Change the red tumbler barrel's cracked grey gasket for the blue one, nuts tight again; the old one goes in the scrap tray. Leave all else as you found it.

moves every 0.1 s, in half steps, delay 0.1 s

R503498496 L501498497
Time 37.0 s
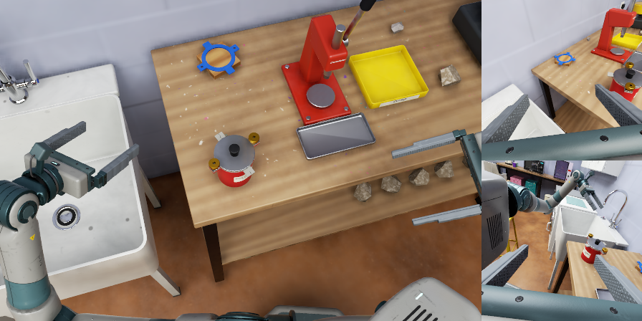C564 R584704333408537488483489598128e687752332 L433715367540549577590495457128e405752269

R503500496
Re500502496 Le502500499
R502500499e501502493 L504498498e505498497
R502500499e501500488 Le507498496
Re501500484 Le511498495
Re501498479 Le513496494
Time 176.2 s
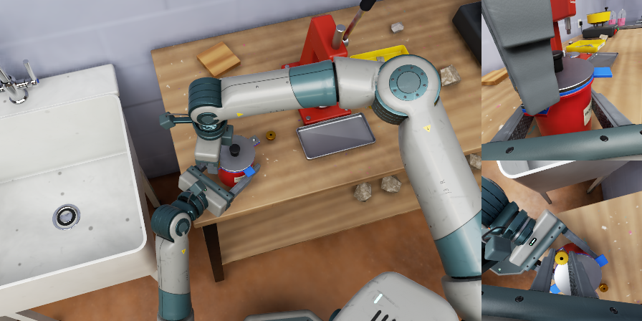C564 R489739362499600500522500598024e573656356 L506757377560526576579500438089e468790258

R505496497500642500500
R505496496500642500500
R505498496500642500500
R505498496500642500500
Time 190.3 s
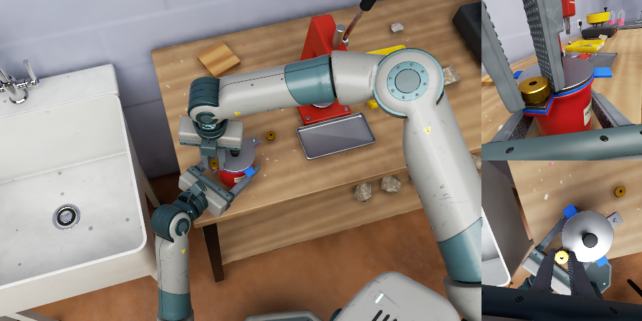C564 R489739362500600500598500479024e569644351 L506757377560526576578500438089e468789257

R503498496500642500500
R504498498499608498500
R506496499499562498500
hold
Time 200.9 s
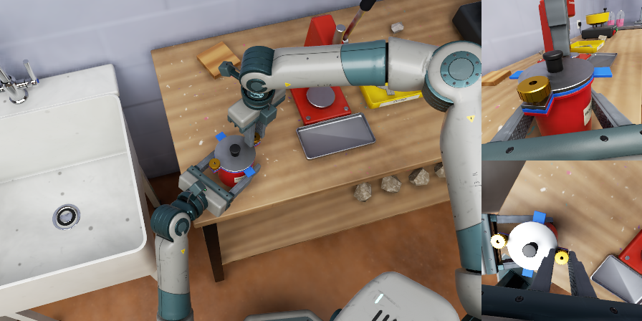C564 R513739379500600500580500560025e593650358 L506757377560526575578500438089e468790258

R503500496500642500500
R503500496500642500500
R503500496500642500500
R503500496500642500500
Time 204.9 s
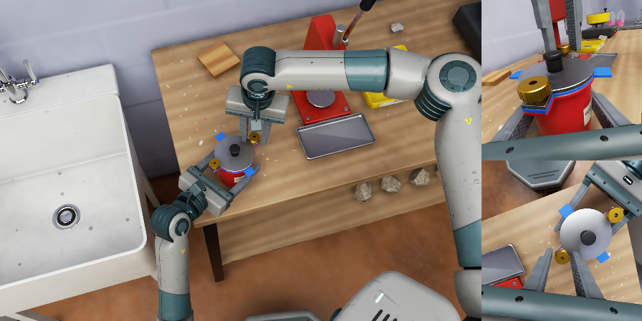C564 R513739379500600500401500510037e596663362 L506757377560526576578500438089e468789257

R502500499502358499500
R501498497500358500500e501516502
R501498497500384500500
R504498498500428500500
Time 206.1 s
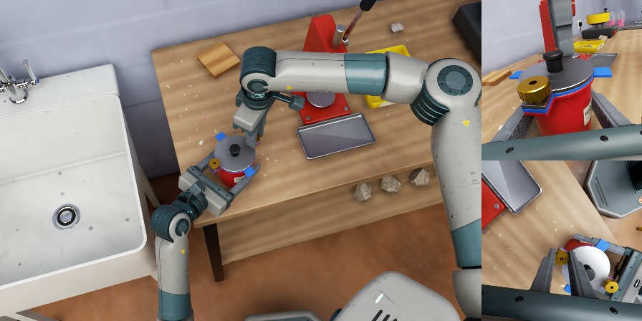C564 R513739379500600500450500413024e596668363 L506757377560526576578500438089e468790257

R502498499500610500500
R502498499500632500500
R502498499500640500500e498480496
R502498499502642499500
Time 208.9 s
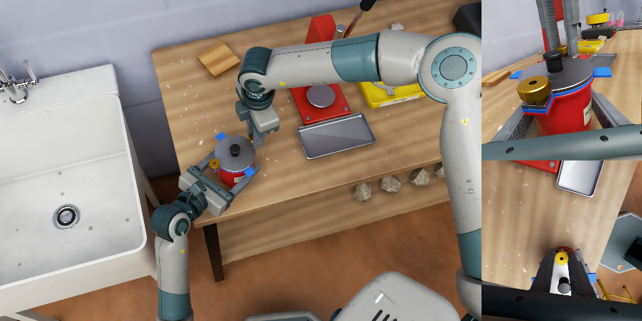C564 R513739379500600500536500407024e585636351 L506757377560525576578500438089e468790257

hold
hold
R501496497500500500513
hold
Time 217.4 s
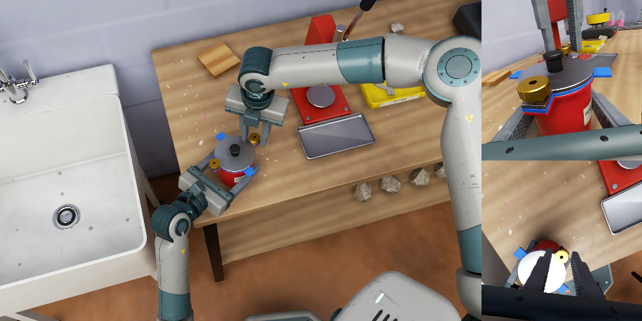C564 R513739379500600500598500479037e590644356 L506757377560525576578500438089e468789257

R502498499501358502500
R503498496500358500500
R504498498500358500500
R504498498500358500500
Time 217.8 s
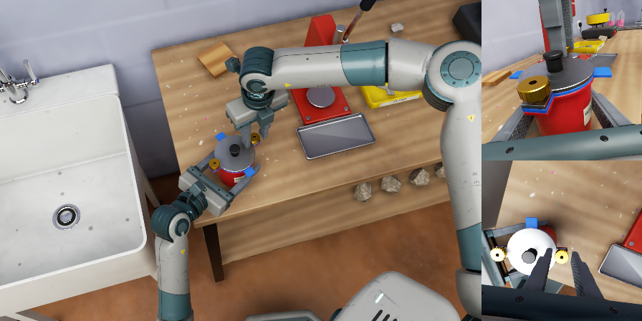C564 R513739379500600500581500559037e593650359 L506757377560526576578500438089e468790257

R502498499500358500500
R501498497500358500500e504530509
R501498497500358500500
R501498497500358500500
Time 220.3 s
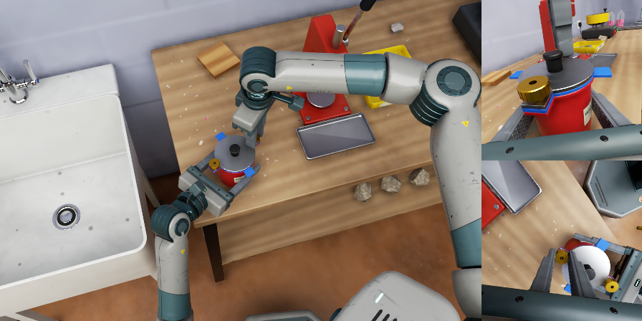C564 R513739379500600500447500415024e596668363 L506757377560525576578500438089e468789257

R502498499500632500500
R502498499500640500500
R504498498500640500500
R504498498500642500500
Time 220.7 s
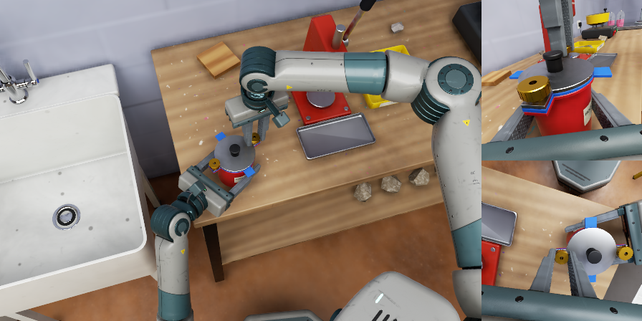C564 R513739379500600500405500469024e596666363 L506757377560525576578500438089e468789257

R504498498500642500500e496478495
R504498498500642500500
R504498498502642499500
R504498498502642499500
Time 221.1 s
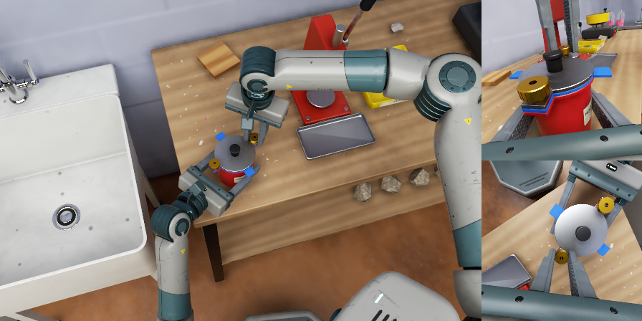C564 R513739379500600500413500549024e596662362 L506757377560526576578500438089e468790257

R504498498500642500500
R504498498500642500500
R504498498500642500500e494472492
R504498498500642500500
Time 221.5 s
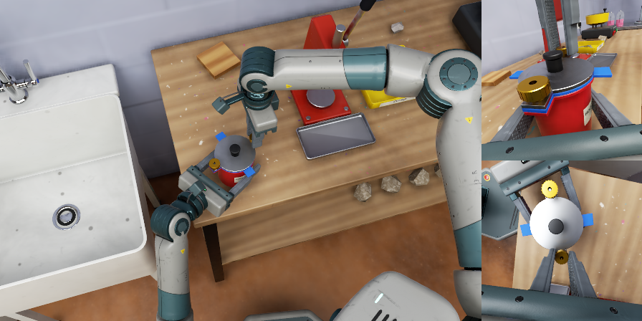C564 R513739379500600500478500598024e595659361 L506757377560525575578500437089e468790257

R504498498500642500500
R504498498500642500500
R503498496500642500500
R503498496500642500500
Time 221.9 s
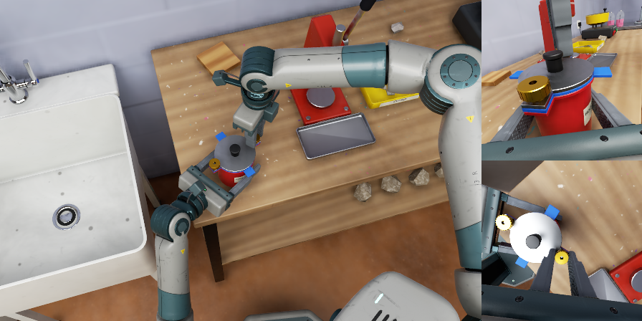C564 R513739379500600500558500582024e594654360 L506757377560526576578500438089e468790257

R503498496500642500500e485466487
R503498496500642500500
R503498496500642500500
R503496496500642500500
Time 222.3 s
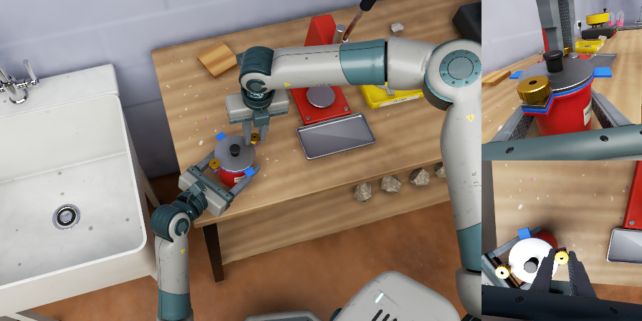C564 R513739379500600500599500512024e592648358 L506757377560525576578500438089e468789257

R503496496500642500500
R503496496500642500500
R503496496500642500500e473460477
R503496496500618500500
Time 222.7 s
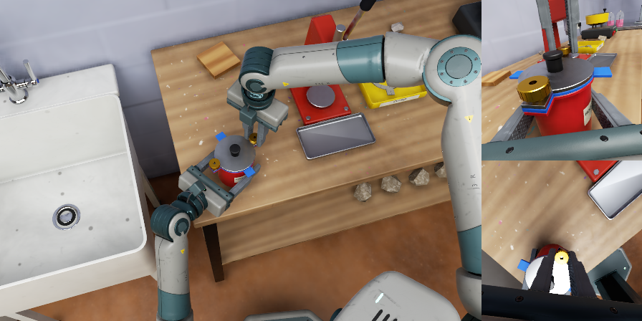C564 R513739379500600500568500426024e588640354 L506757377561525575578500437089e468789257

R501496497500572500500
R501496497500532500500
hold
hold
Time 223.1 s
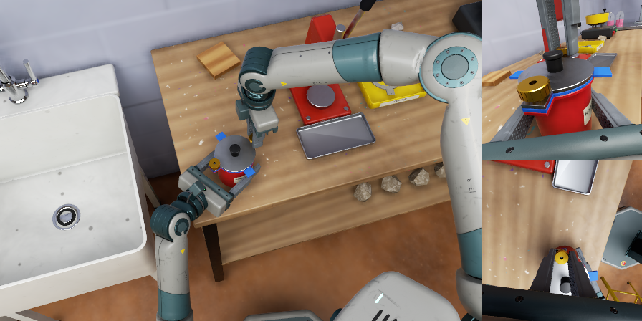C564 R513739379500600500532500405024e586637352 L506757377560525575578500437089e468789257

hold
R503496496500500500512
hold
hold
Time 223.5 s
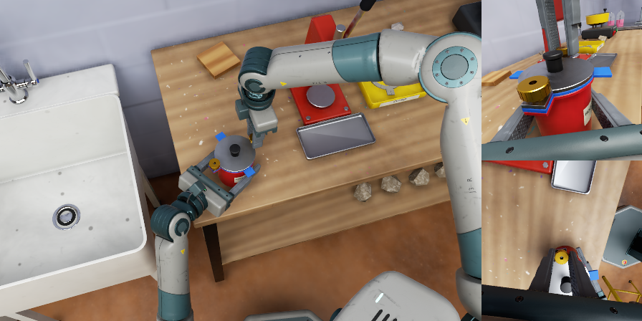C564 R513739379500600500531500405037e586637352 L506757377560525576578500438089e468789257

hold
R502500499500492500500
R502500499500454500500
R502498499500408500500
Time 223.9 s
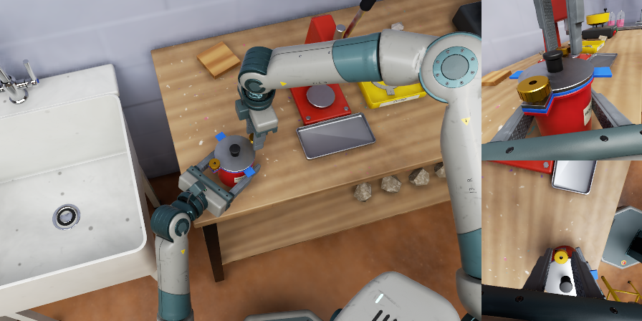C564 R513739379500600500534500406036e586637352 L506757377560525576578500438089e468789257

R502498499500376500500
R502498499500364500500
R502498499500360500500
R502498499500358500500
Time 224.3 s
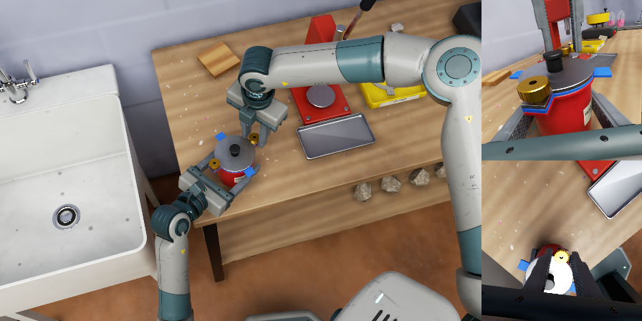C564 R513739379500600500591500459036e590644356 L506757377560526576578500438089e468789257

R504498498501358502500
R503498496501358502500e512534514
R503500496500358500500
R501498497500358500500
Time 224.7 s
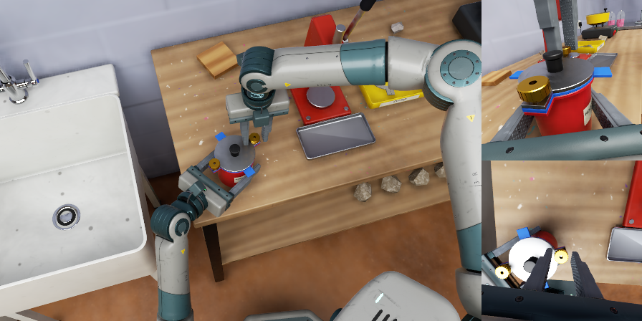C564 R513739379500600500595500531036e593649358 L506757377560525576578500438089e468789257

R502500499500358500500
R502498499501358502500
R502498499500358500500
R504498498500358500500e506528508
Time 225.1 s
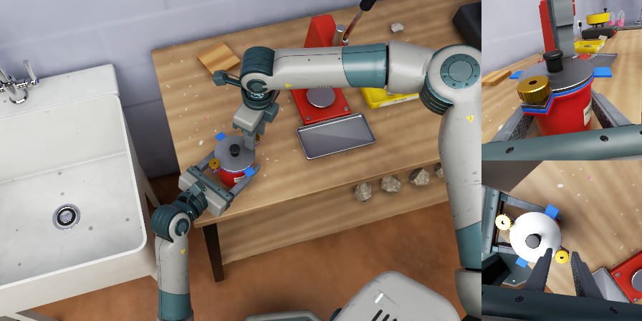C564 R513739379500600500540500591036e594655360 L506757377560525576578500438089e468789257

R501498497500360500500
R501498497500360500500
R501498497500358500500
R504498498500358500500
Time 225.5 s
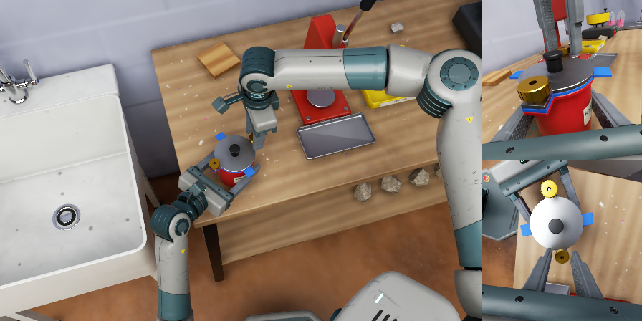C564 R513739379500600500460500591036e595659361 L506757377560526576578500438089e468789257

R504498498500358500500
R504498498500358500500e502520504
R501500497500358500500
R501498497500366500500
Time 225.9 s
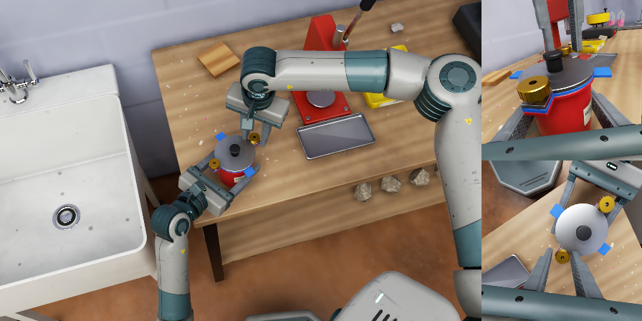C564 R513739379500600500402500521036e596664363 L506757377560526576578500438089e468790257

R501498497500404500500
hold
hold
R502498499500496500463
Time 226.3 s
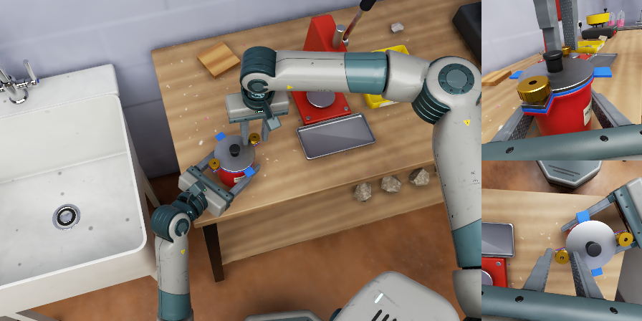C564 R513739379500600500402500480036e596666363 L506757377560526576578500438089e468790257

hold
hold
R504498498
R504498498502508499500
R504498498502546499500
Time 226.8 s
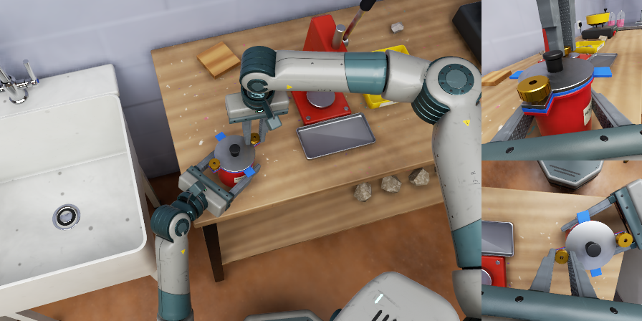C564 R513739379500600500402500479025e596666363 L506757377560525576578500438089e468790257

R504498498500592500500
R504498498500624500500e498482496
R504498498500636500500
R504498498500640500500
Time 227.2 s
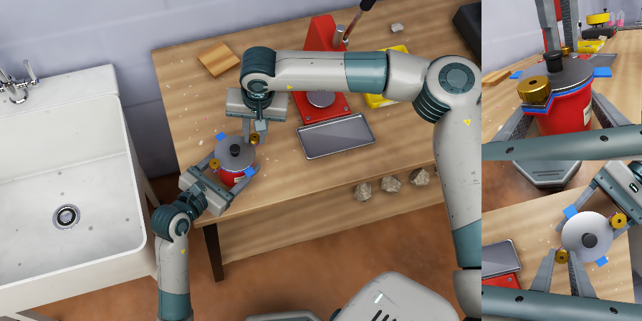C564 R513739379500600500402500521025e596664363 L506757377560525576578500438089e468790257

R504498498500642500500
R504498498500642500500
R504498498500642500500e490474494
R504498498500642500500
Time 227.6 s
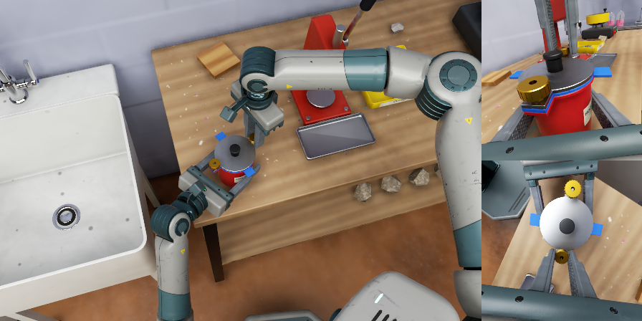C564 R513739379500600500449500586025e596661362 L506757377560525576578500438089e468790257

R504498498500642500500
R504498498500642500500
R503498496500642500500
R503498496500642500500
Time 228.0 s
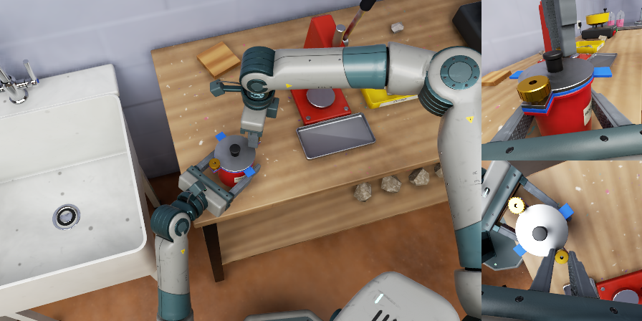C564 R513739379500600500530500595025e595656361 L506757377560525576578500438089e468790257

R503498496500642500500e486468489
R503498496500642500500
R503498496500642500500
R503498496500642500500
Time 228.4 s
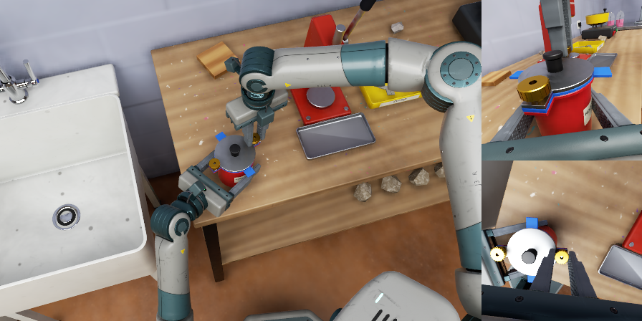C564 R513739379500600500591500542025e593651359 L506757377560525576578500438089e468789257

R503498496500642500500
R503498496500642500500
R503498496500642500500e477462480
R504498498500644500500
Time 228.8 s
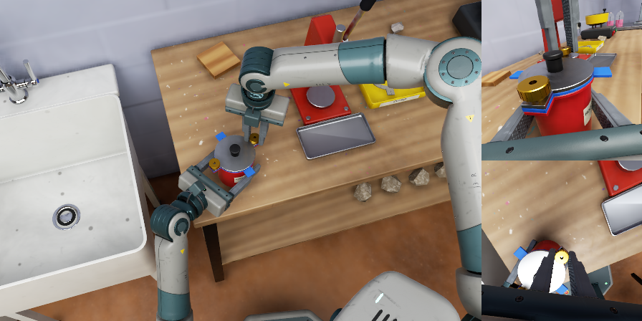C564 R513739379500600500592500461025e591645356 L506757377561525575578500437089e468789257

R504496500500636500500
R504496498500598500500
R504496498500554500500
hold
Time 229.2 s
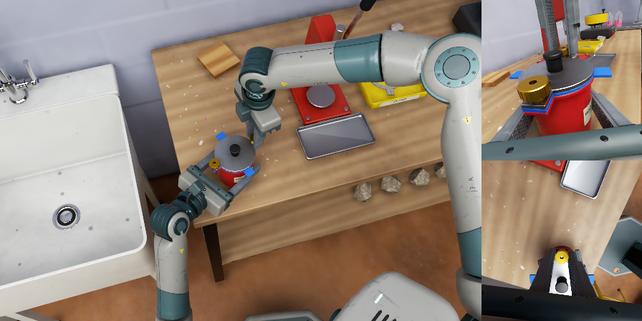C564 R513739379500600500540500408025e587638353 L506757377561525575577500437089e467790258

hold
hold
hold
hold
R502496499500502500519 L499498498498498501537
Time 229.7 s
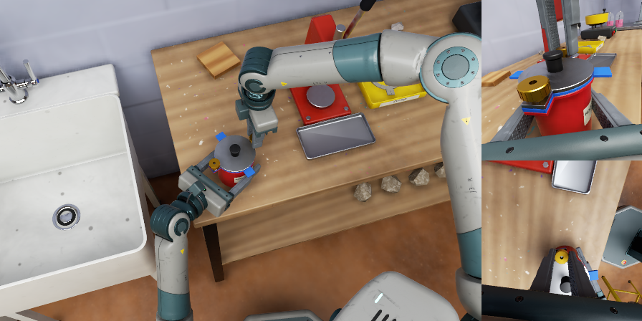C564 R513739379500600500532500405025e587638352 L506757377561525575578500437089e468790257

hold
L502498499
hold
R503496496 L500498496
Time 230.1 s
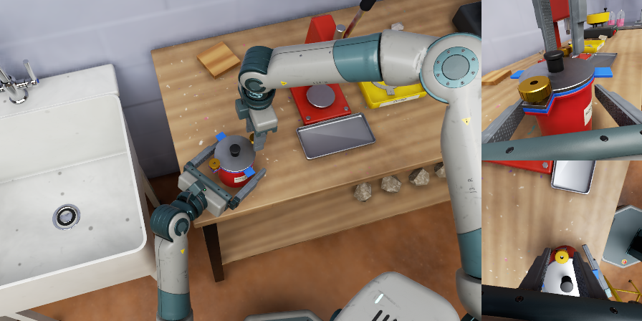C564 R513739379500600500531500405044e587637352 L506757377560526576578500438126e468790258

R503480496 L482490478
R504462498503494501504 L458482456
R506448504508472503500 L431476440
R512446510515446508505 L411472432
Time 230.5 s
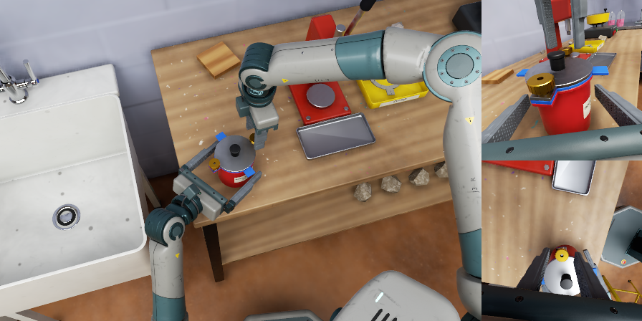C564 R513736379499600501533501406048e587636352 L502756373560526576578500438126e465789255

R518448518525418510500 L404460431
R524450526533398508505 L406448435
R525450528540386505500 L423442442e427472469
R525452528545382500503 L441446453
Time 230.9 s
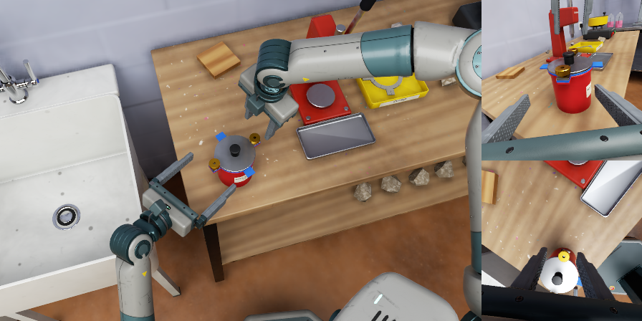C564 R516727383491599513573516433057e597632351 L485749362560526576578500438126e451786246

R525452528549382496500 L464464468
R525452528554384491500
R527450527557388485500e574486484
R527448527559394480500e571482481
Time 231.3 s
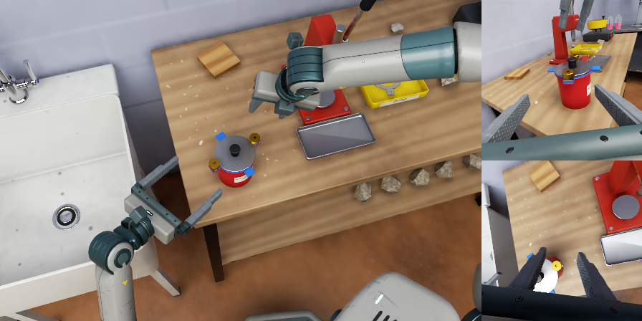C564 R520719388478592531597523501060e612629350 L479744357560526576578500438126e443783243

R526450525555410480500e562484481
R524456522545428482500e554488483
R518472514530456488500e535494490
hold
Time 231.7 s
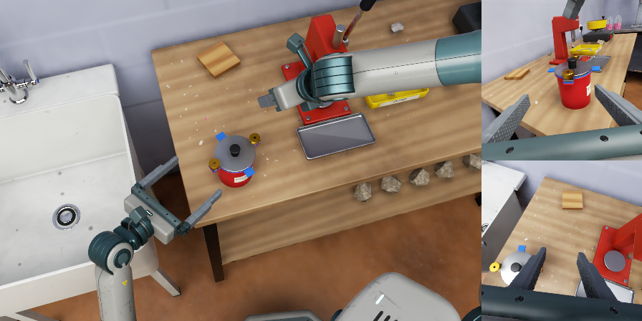C564 R524711393468584545584503554060e623626346 L479744357560526576578500438126e443783243

hold
R502498499
hold
hold
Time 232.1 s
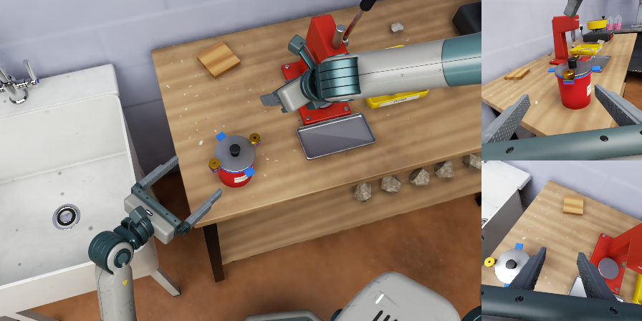C564 R524710393467582546581500558060e625626345 L479744357560526576578500438126e443783243

hold
hold
hold
hold
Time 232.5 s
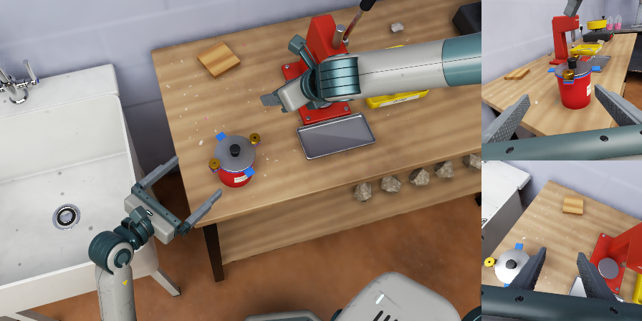C564 R524710393467582546581500558060e625626345 L479744357560526576578500438126e443783243

hold
hold
hold
hold
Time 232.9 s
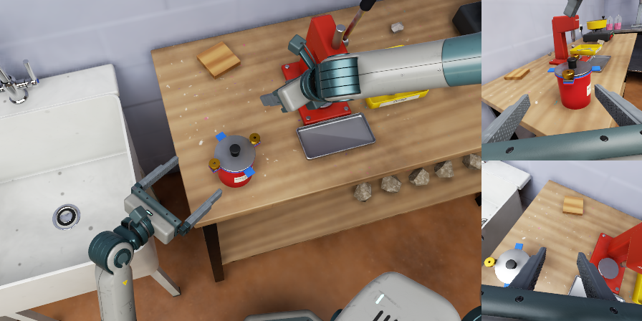C564 R524710393467582546581500558060e625626345 L479744357560526576578500438126e443783243

done
